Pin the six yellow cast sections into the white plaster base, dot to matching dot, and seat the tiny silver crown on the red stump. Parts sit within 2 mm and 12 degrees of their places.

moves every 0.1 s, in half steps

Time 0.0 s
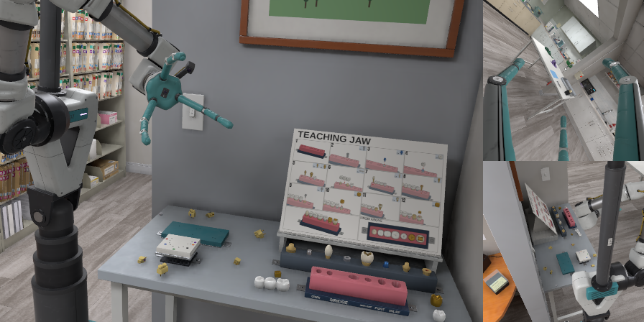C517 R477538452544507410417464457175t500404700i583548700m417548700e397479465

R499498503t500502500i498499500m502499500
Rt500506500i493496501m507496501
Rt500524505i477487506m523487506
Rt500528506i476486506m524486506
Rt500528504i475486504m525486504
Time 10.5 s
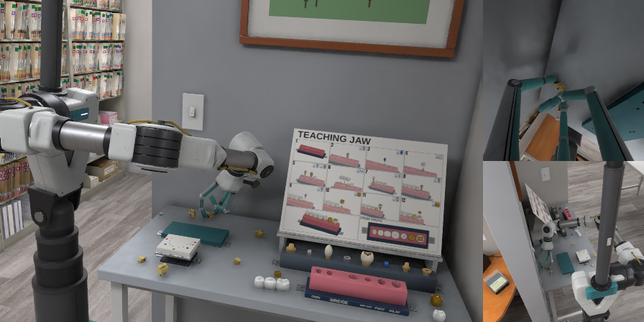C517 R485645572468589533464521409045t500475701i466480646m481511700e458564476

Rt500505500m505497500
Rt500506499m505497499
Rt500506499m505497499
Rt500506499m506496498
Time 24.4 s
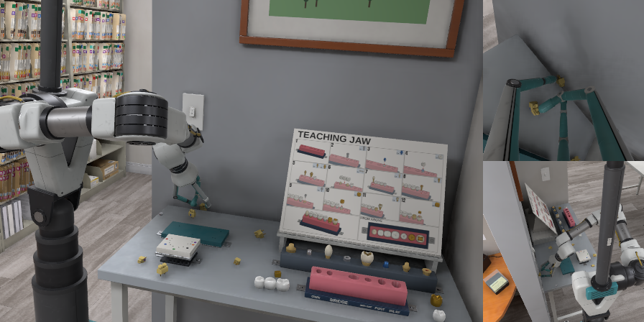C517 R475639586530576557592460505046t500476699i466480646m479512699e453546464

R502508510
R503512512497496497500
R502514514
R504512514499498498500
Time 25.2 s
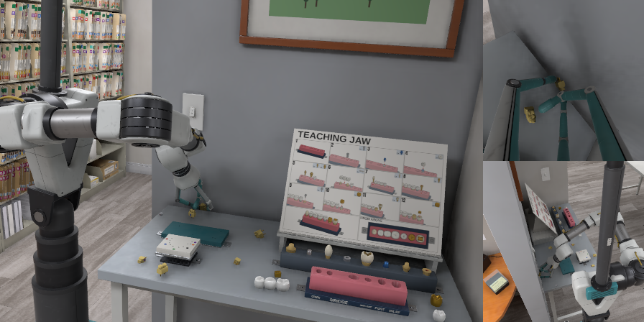C517 R476642588530577557591459508046t500476699i466480646m479512699e454548467

R499500503
hold
hold
Rt500501501m501499501
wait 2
Rm502498500
Rm503498500
hold
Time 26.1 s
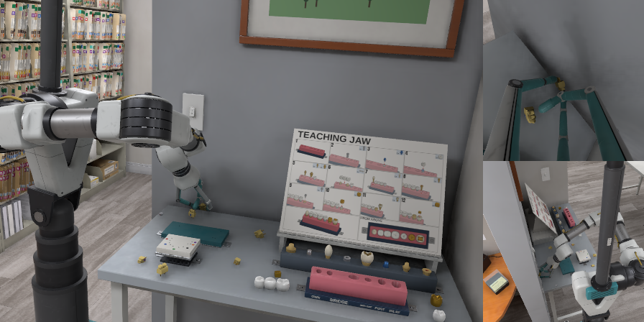C517 R476642588530577557591459508043t500477700i466480646m482510700e454548467

Rm503499500
Rm503498500
Rm503498499
Rm503499499
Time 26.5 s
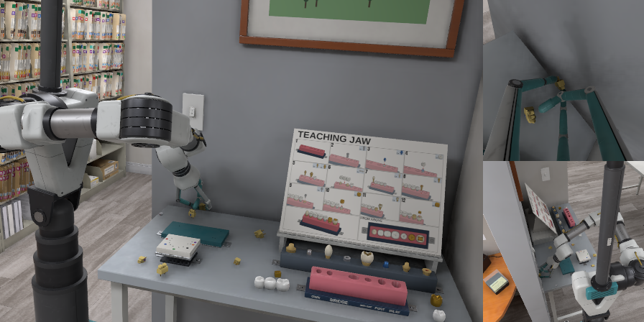C517 R476642588530577557591459508040t500477700i466480646m485508700e454548467

hold
hold
hold
Rm500499500
hold
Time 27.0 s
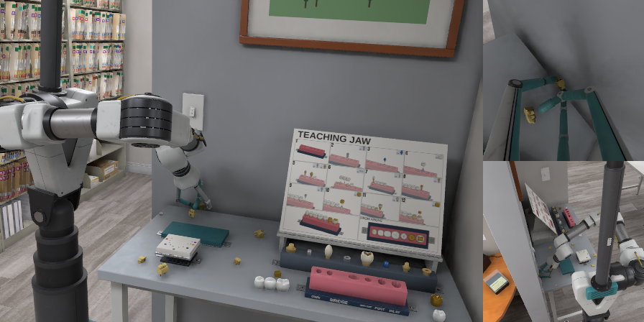C517 R476642588530577557591459508040t500477700i466480646m486508699e454548467

hold
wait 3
R499498503
hold
hold
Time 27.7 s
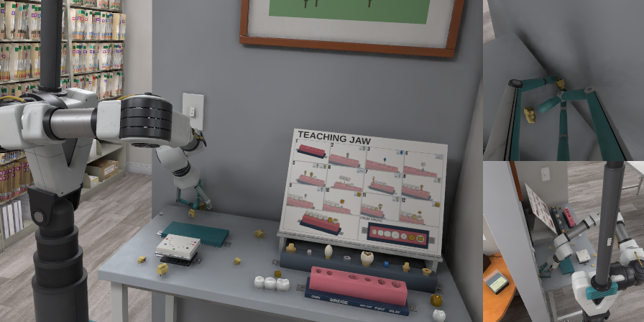C517 R476642588530577557591459508040t500477700i466480646m486508699e454548467

Rt500501501
hold
hold
Rt500501500
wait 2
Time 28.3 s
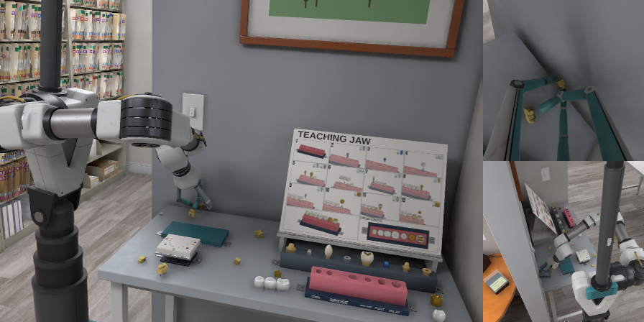C517 R476642588530577557591459508039t500478701i466480646m486508699e454548467

Rt500501500m501499500
Rm502499500
hold
hold
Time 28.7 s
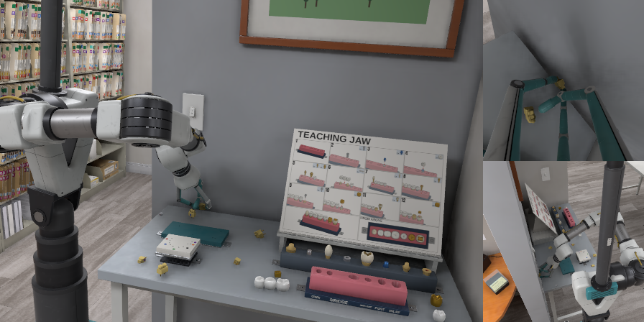C517 R476642588530577557591459508039t500478701i466480646m487508700e454548467

R498496501
R497494499
R502492495m500499499
R508490490m499499499
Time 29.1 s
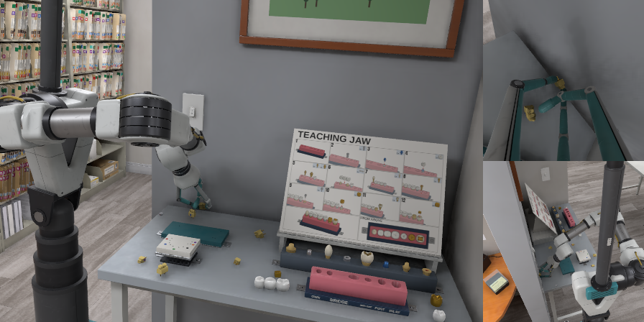C517 R477642588530577557591459508039t500478701i466480646m487508699e454547467

R520488482m498499500
R531486477
R536486473500502500500
R539488469502504499500m502499500
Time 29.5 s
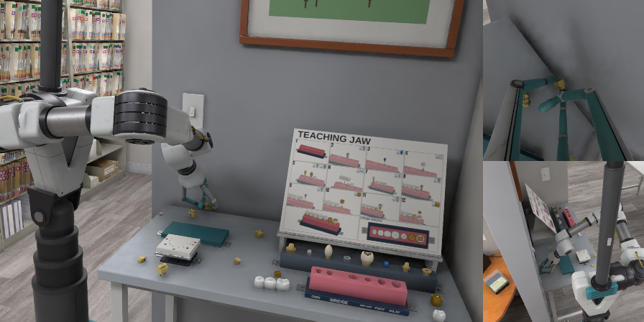C517 R482639583530577556591459507040t500478701i466480646m485508700e452545464

R536492462507514497500
R530496456513524494500m503500500
R525500449517538490500
R521502444523548487500m502500499
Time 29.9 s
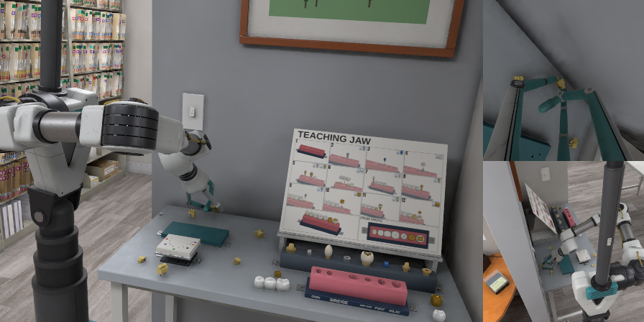C517 R488639575541571557589456491038t500478701i466480646m487508700e449549455

R523504444528552485500
R525504443530552484500m500499499
R522506451528546485500m498498500
R516508462523538487500
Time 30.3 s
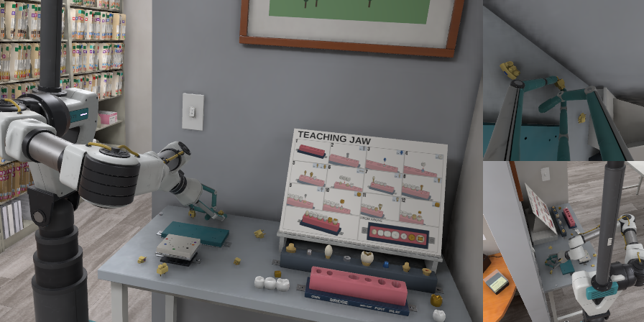C517 R494639566562558553578454458039t500478701i466480646m486508699e442571443

R510510478514524492500m498499501e473566479
R504510489506514495500m500499501e486534489
Rm501499500
Rt500501500m503499499
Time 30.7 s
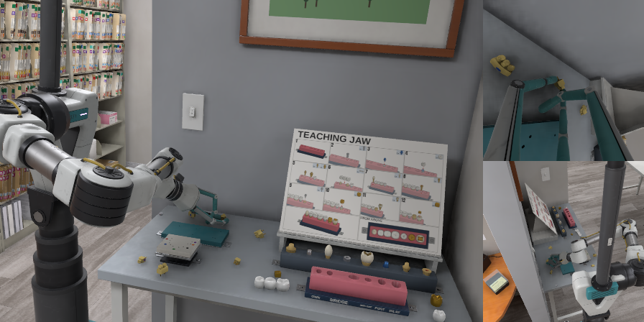C517 R495641563568554550573454450039t500478701i466480646m485507700e439579440

Rm503500499
Rm503501499
hold
Rm501499499
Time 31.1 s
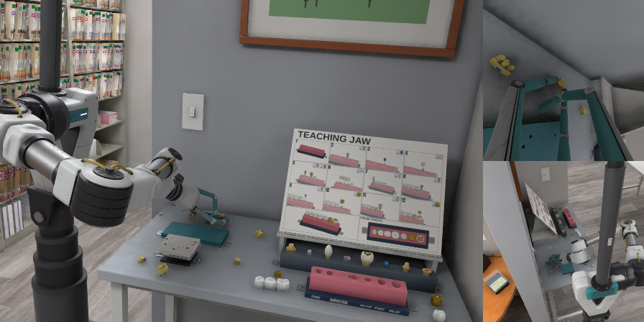C517 R495641563568554550573454450038t500478701i466480646m488509699e439580440

Rm500498500
Rm499497500
Rm498498500
Rm499498500
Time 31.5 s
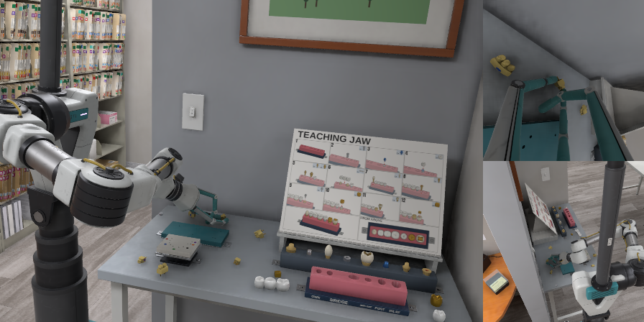C517 R495641563568554550573454450039t500478701i466480646m486508700e439580440

hold
R499500503m501499500
R499500503499500503500m503499500
R500502504498500505500
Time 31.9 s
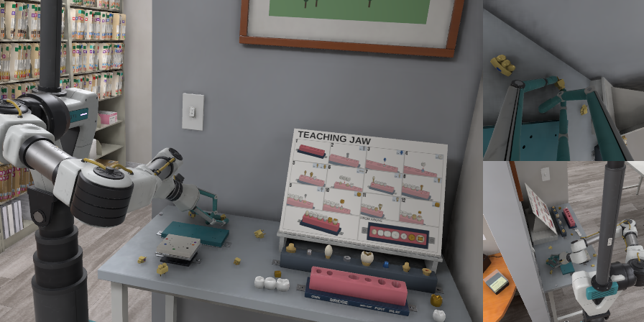C517 R495641563568554550574454450039t500478701i466480646m486508700e439580441

R500504504496500506500
R500504504496500506500
R499504503
R499502503497500503500
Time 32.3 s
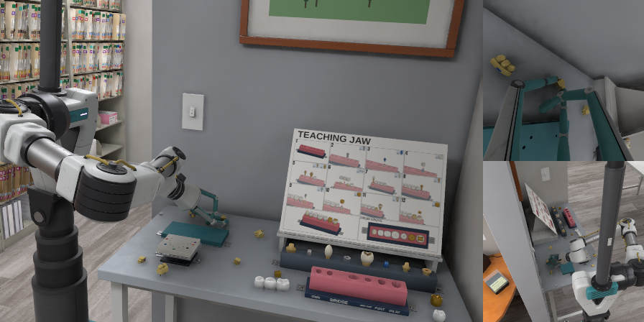C517 R495642563566557549575456451038t500478701i466480646m487508700e441578442

hold
hold
hold
Rt500499499m499501499
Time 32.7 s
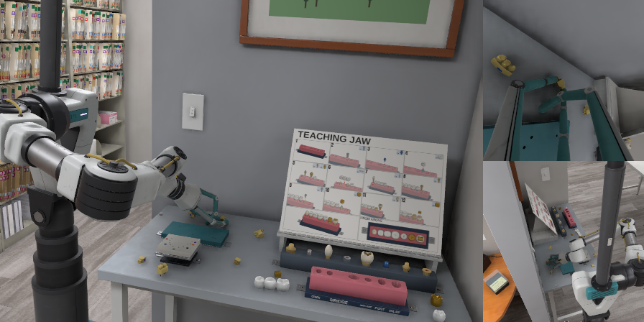C517 R495642563565558548575456451038t500478701i466480646m487508700e441577442

hold
Rt500499499m498501499
Rt500497500m497501500
Rm497502501
Rt500498500m497502501
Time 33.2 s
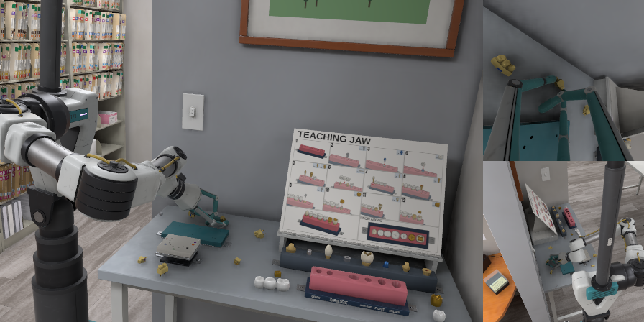C517 R495642563565558548575456451043t500475700i466480646m484510700e441577442

Rt500499499m497501500
Rt500499499m498501500
Rt500498500
Rt500497500
Rt500497500
Rt500497500
Rt500496501
Rt500495501
R498496501
R496490500
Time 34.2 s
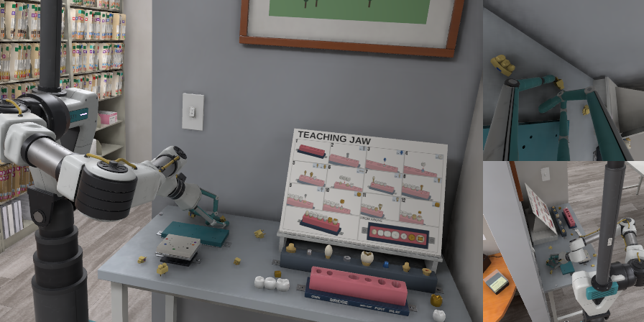C517 R495642563565558548575456451047t500471700i466480646m481511700e441577442

R492478497
R487464495t500499500
R487458495t500502500
R492460497t500502499
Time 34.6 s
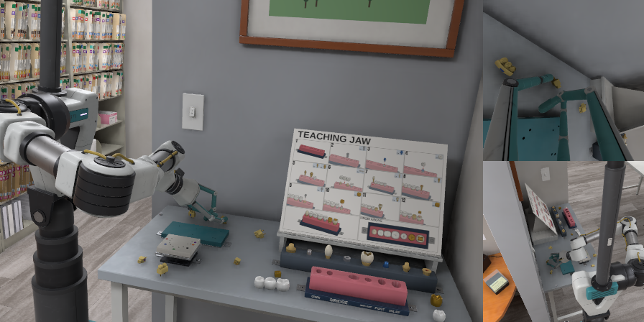C517 R493637562565558548575456451049t500469700i466480646m481511700e440574441

R496470500t500502499
hold
hold
hold
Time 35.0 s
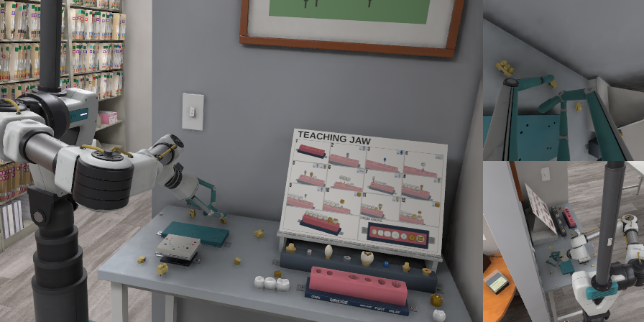C517 R493634562565558548575456451048t500471699i466480646m481511700e440571440

hold
Re502480499
Re510448507
Re516422517
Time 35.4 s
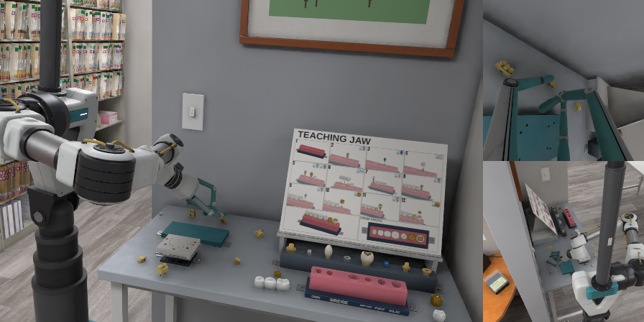C517 R493634562565558549575456451048t500471699i466480646m481511700e441568441

Re519408522
Re518406529
R498498501500500500500e515404533
Re513406544
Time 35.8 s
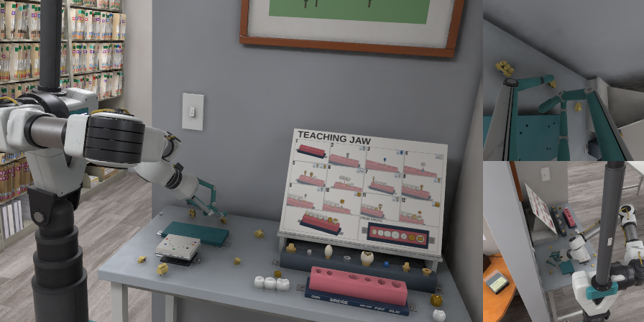C517 R493634562566558549575456451048t500471699i466480646m481511700e444553446

Re509426535
hold
hold
hold
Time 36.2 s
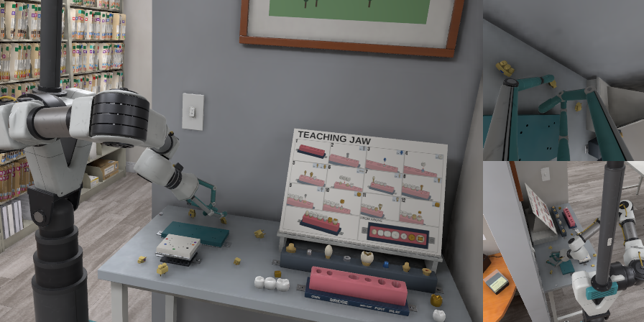C517 R493634562566558549575456451048t500471699i466480646m481511700e446544451

hold
R503498501
R515494493497506499500
R534490483496516500500
R565484469493530499500e508480523
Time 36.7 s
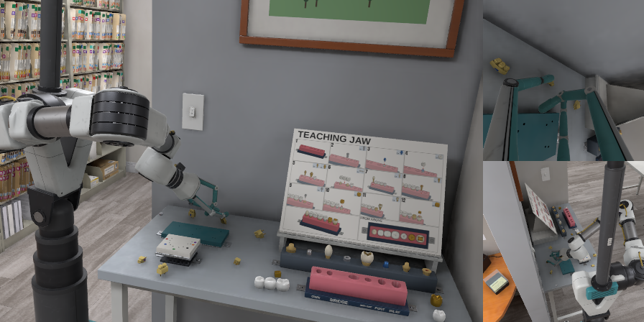C517 R495633560567558546574456449048t500471699i466480646m481511700e446543451

R591478454489542496500
R606480448489548494500
R605486446489548494500
R583506456491538495500e520508535
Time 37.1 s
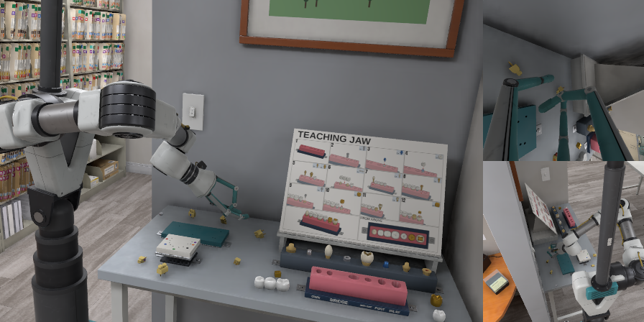C517 R513630550578558524557451435048t500471699i466480646m481511700e449541457

R557524470494526496500
R528532485497514497500
R511532495
R502522499
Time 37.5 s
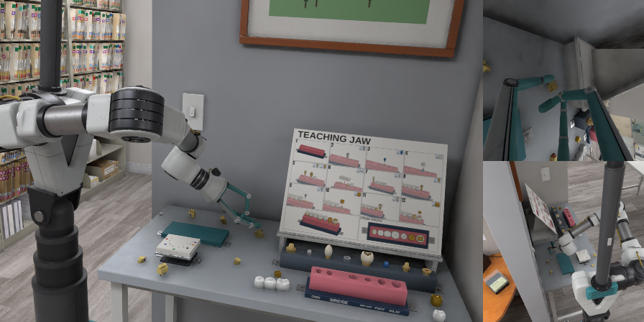C517 R521635545580558513549448430048t500471699i466480646m481511700e451544461

hold
hold
hold
hold
Rt500505500
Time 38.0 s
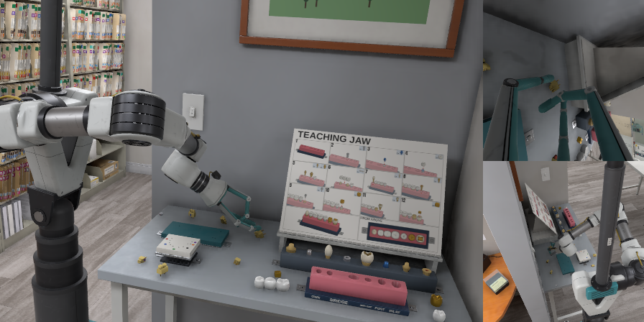C517 R521637545581558513549448430047t500471699i466480646m481511700e452545462

hold
hold
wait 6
R499502503
R501508502502502499500
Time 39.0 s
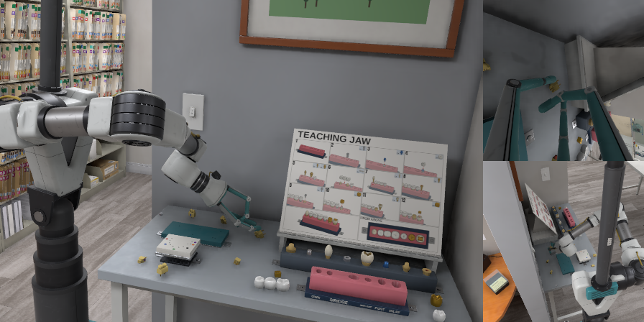C517 R521637545581558513549448430044t500476699i466480646m481511700e452545462

R503516503
R506520504
R508518503
R505514502
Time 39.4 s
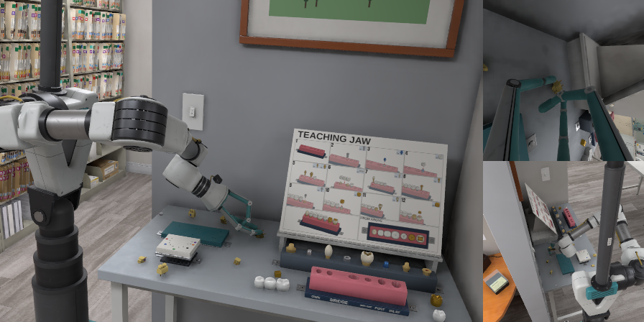C517 R522640545581557513548449429044t500476699i466480646m481511700e452549462

R502508504
hold
R499500503
hold
hold
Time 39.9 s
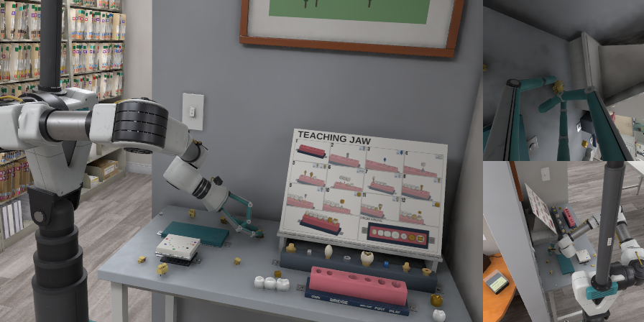C517 R522641545581557513548449429044t500476699i466480646m481511700e453550462

Rt500501501m502499501
hold
Rt500501501m502498500
Rt500502500m503498499
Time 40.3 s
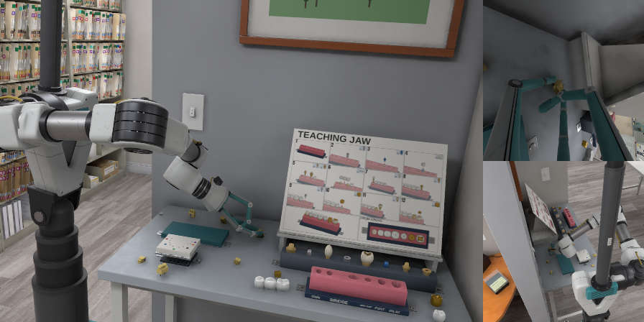C517 R522641545581557513548449429042t500477700i466480646m483510700e453550462

Rt500502500m503498499
Rt500503500
Rm502498500
Rt500503500m502498500
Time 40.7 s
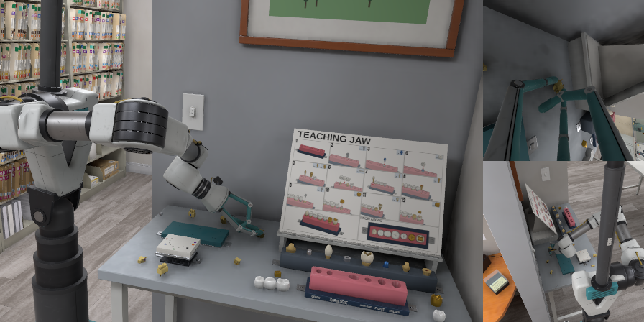C517 R522641545581557513548449429038t500480700i466480646m486509700e452550462

Rt500503500
Rt500504500m502497500
Rt500504499m502496499
Rt500505499m503496499
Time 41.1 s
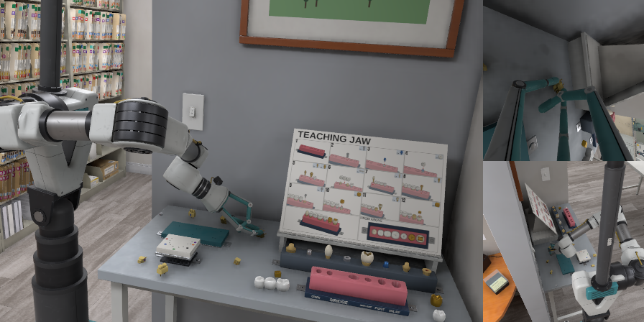C517 R522641545581557513548449429036t500483700i466480646m486509700e452550462

hold
Rm503496499
R499496503
R495490502
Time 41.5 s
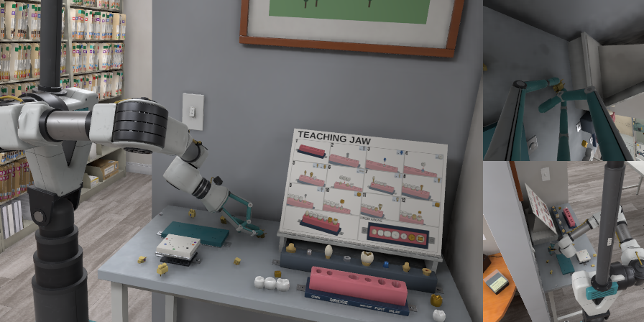C517 R522641545581557513548449429036t500484700i466480646m486509701e452550462

R492476501
R487460501
R482446499496498500500
R477438493486498502500
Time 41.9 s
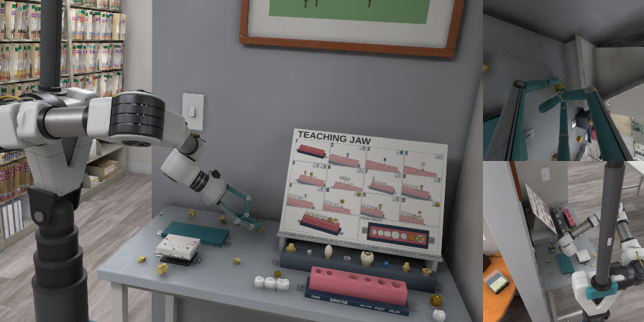C517 R520634545581557513548448430036t500484700i466480646m486509701e451546461

R469442485469496505500e488418523
R456458476449492510500e492404550
R442474469433490517500e493402567
R433486464422486522500e493410582
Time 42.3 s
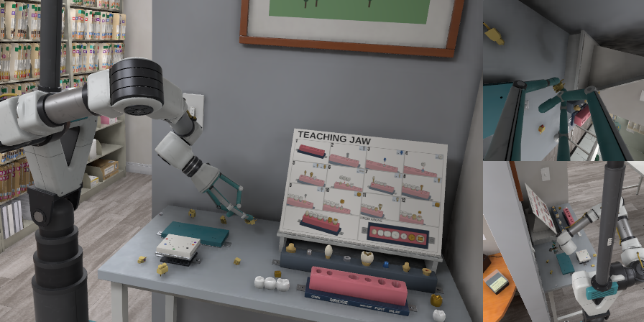C517 R512628539577564499555433450035t500484700i466480646m486509701e450531468

R431492459419484525500
R428496458419484530500
R430496457420484536500
R430496457421482540500
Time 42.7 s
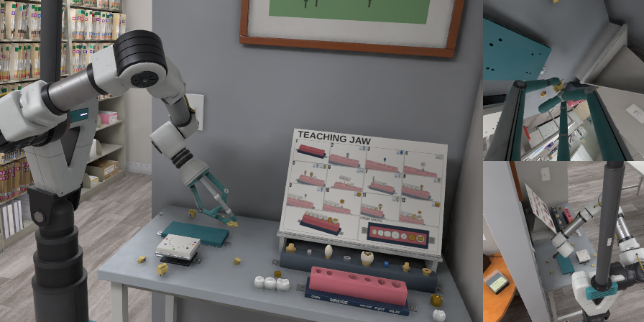C517 R500628530567569474570429491035t500484700i466480646m486509701e448518482

R430498457424480545500
R430498457428480550500
R430498457432482553500
R432498456434482558500
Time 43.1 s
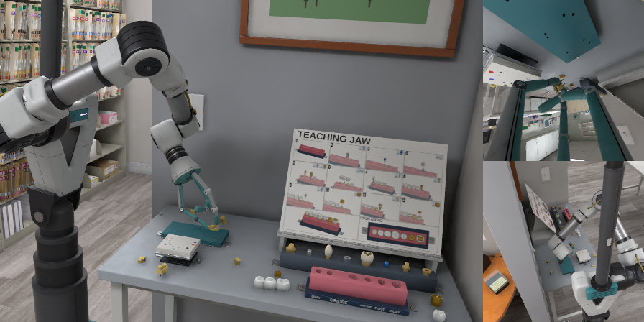C517 R487628520552570451585455526035t500484700i466480646m486509701e447514492

R433500458438482561500
R432500456441482564500
R434500455445484569500
R434500455451484571500
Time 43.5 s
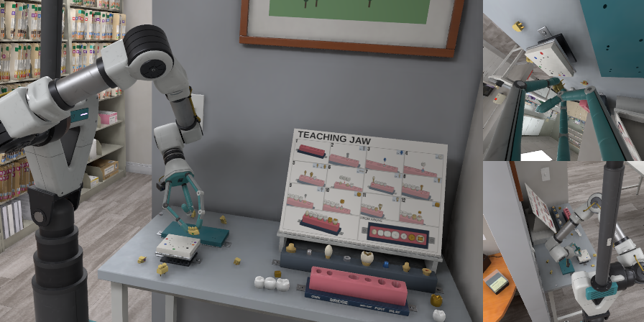C517 R475628511532566432590502544035t500484700i466480646m486509701e448516498

R440506459457488565500
R449510466464490556500
R463514477475494542500
R477514488485496524500
